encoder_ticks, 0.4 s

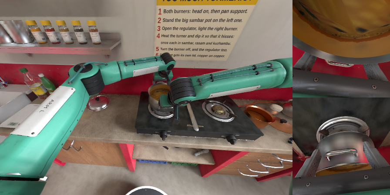R joints 116 38 -109 132 72 -76 94, 507 -125 990, 50 1 -86, -4 100 -1, 85. L joints 99 -3 -95 62 78 -81 70, 726 -114 986, 39 2 -92, -5 100 0, 85. Torso joints 563. Base. Head -1 40. Camera 141 -3 1364, 76 -1 -65, -2 -100 0
3366,2485,811,3546,2873,1182,3114,85,3169,2015,969,2758,2937,1131,2841,85,563,0,0,2048,2036,2503

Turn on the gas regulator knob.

3365,2481,813,3544,2873,1181,3116,85,3170,2019,970,2761,2938,1130,2841,85,563,0,0,2048,2037,2503
